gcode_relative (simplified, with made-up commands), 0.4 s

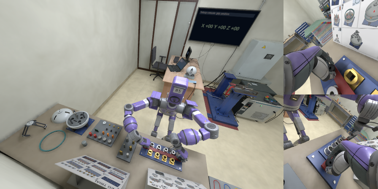R 528 -157 52, 0 0 -100, -30 95 0, 23, tips 15 28 124, 24 66 125, 6 66 124, -10 40 65. L 532 151 52, 0 0 -100, -24 -97 0, 23, tips 15 -29 123, 23 -67 125, 6 -68 125, -10 -40 64. Base. Camera 961 -102 1000, -75 -21 -63, -31 95 6

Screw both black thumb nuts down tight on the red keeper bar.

T1 G91 G1 X0.4 Y-0.1 Z0.3 A0.1 B-0.2 C-43.4 S7.4
T1 M100 (thumb) 0.5 4.4 -2.0
T1 M100 (index) 0.0 -3.6 -1.3
T1 M100 (middle) -0.6 -3.7 -1.5
T1 M100 (ring) 0.0 0.0 -2.6
T2 G91 G1 X-0.8 Y0.2 Z-0.8 A0.1 B-0.1 C-43.2 S7.0
T2 M100 (thumb) 0.2 -2.3 -0.7
T2 M100 (index) -0.4 3.1 -0.2
T2 M100 (middle) 0.2 1.9 -0.5
T2 M100 (ring) 0.0 -0.1 -3.9
